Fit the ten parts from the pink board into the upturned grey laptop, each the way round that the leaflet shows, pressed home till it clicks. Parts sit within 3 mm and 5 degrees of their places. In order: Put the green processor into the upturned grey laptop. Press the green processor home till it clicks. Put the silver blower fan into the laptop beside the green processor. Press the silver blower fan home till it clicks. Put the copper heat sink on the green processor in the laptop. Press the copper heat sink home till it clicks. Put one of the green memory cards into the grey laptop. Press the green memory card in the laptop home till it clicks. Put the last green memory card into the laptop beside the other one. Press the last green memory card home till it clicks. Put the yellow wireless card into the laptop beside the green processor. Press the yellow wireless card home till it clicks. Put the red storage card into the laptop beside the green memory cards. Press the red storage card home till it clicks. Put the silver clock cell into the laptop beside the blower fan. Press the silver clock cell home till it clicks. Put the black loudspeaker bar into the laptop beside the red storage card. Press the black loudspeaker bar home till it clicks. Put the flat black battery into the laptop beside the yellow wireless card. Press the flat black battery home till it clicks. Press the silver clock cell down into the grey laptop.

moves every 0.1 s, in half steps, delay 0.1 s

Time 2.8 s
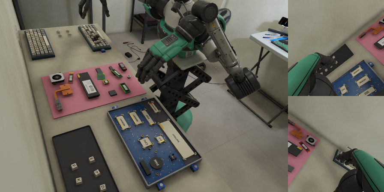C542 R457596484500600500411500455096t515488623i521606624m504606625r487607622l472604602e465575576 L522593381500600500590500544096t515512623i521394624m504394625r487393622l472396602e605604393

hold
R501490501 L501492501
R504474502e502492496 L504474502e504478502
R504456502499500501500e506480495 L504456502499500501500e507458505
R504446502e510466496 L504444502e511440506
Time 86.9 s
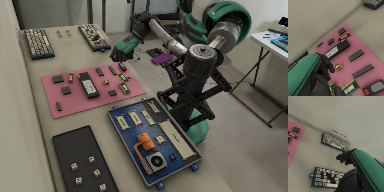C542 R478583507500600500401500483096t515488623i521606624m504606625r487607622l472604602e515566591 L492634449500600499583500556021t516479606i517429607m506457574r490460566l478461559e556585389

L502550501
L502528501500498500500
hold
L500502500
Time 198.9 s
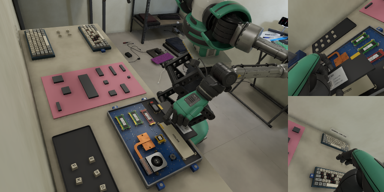C542 R479583507500600500401500483096t515488623i521606624m504606625r487607622l472604602e515567591 L549633362499600505586498550030t516484610i516423610m506455563r490458556l478458551e651579399

L506566494
L501550498
L502526501
L502508501
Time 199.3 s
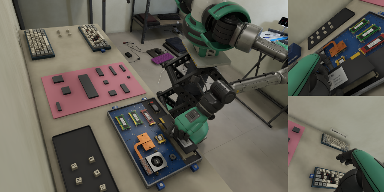C542 R478583506500600500401500483096t515488623i521606624m504606625r487607622l472604602e514567590 L551645361500600506586498550030t516484610i516423610m506455563r490458556l478458551e650579398

hold
L499498502
L500500500
L503508499502502501500
L504518498503504499500
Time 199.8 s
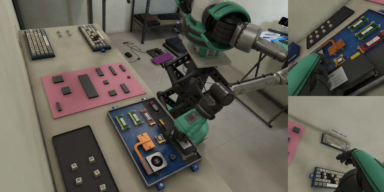C542 R478583507500600500401500483096t515488623i521606624m504606625r487607622l472604602e514567590 L551647361500600505586498550030t516484610i516423610m506455563r490458556l478458551e650579398

L503520499503504499500
L500516500
L502508501
hold
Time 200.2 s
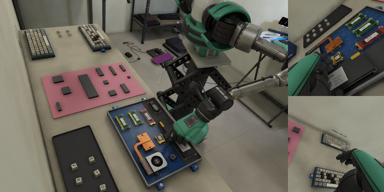C542 R478583506500600500401500483096t515488623i521606624m504606625r487607622l472604602e514567590 L551651360500600507588497548030t516484610i516423610m506455563r490458556l478458551e649579397

hold
hold
Lt500494499i501506499
L500496500t500500501i500501500
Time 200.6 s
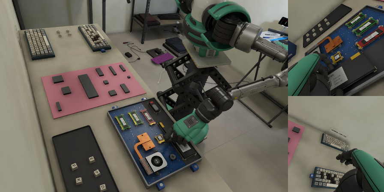C542 R478583507500600500401500483096t515488623i521606624m504606625r487607622l472604602e514567590 L551651360500600507587497548030t516484609i516422610m506455563r490458556l478458551e649579397

L500490500t500501502i500499502e505504503
L500486500t500501502e502508504
L500484500t499500501
L502486501t500502499i501501496m500501512r500502510l501503509
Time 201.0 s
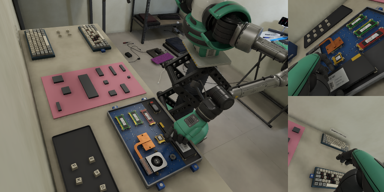C542 R478583507500600500401500483096t515488623i521606624m504606625r487607622l472604602e515566591 L551649360500600507587497548033t515485611i515421612m506455563r490458556l478458551e649580397

L502490501493498500500t500502499i501503496
L503496502486496500500i500503497
Li500504499m500500502r500500502
L501500503i500501500
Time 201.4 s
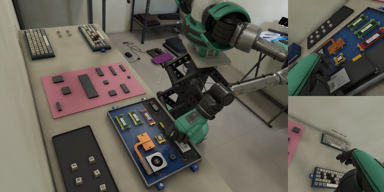C542 R478583507500600500401500483096t515488623i521606624m504606625r487607622l472604602e514567590 L552647360499600501587500550032t515487611i516424608m506456574r490460566l479462560e650580399

Lt500494499i501505499m500500499r500500499l500499499
L500500500t500498497i500502500m499500500r501500500l500499500
Lt501494496i500505500m500500501
Lt501495498i500501500m500500501r500500501
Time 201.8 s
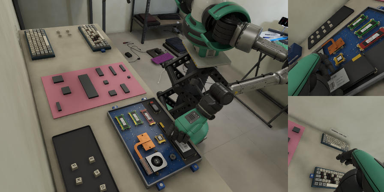C542 R478583506500600500401500483096t515488623i521606624m504606625r487607622l472604602e514567590 L552648361499600501587500550027t515484609i517428607m506456574r490460566l479461560e651580399

Lt500498500i500504499m500500499r499500499l500500499
Lt500500499i500501500m500500499r499500500l500501500
Lt501497499
Lt501496499m500500501r500500501
Lt501496500
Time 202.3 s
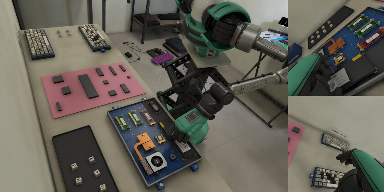C542 R478583507500600500401500483096t515488623i521606624m504606625r487607622l472604602e514567590 L552648361499600501587500550020t516479606i517431607m506457574r490460566l478461560e651579399

L500500500t500497499i500504499m500500499r500500499l501499499
L500508500t500499500i500500501m501500500r500499500l501500500
L500514500i500499500m501500500
L500514500m500500501
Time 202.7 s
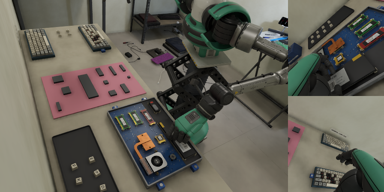C542 R478583507500600500401500483096t515488623i521606624m504606625r487607622l472604602e514567590 L552648361499600501587500550016t517475606i517432607m506457574r490460566l479461559e651580399

L500510500
hold
hold
Li499499502
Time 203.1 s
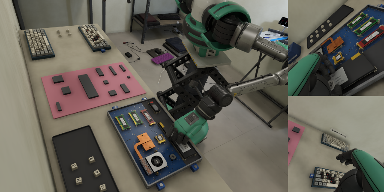C542 R478583507499600500401499483096t515488623i521606624m504606625r487607622l472604602e514567590 L552650360499600501587500550017t517475606i517431607m506457574r490459566l479461560e650580398

hold
L502508501
L502514501
L502522501t501501501
L502530501
L502534501
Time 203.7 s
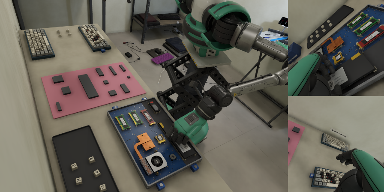C542 R479583507499600500401499483096t515488623i521606624m504606625r487607622l472604602e514567590 L552650360498600500586501550017t517475605i517431607m506457574r490459566l479461560e650580398

L502534501i499498503
Lt501504503i499496503
L500524500i499495504
L500514500t501505504
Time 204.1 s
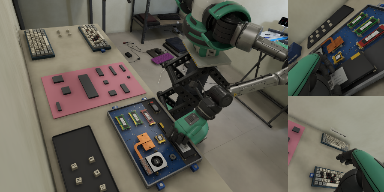C542 R479583507499600500401499483096t515488623i521606624m504606625r487607622l472604602e514567590 L552650360498600500586501550017t517476604i517431606m506457575r490459566l479461560e650579398

L502504501i499494505
L502498501t501505504i499492504
L502498501t501505503i499492504
L500500500i498493503
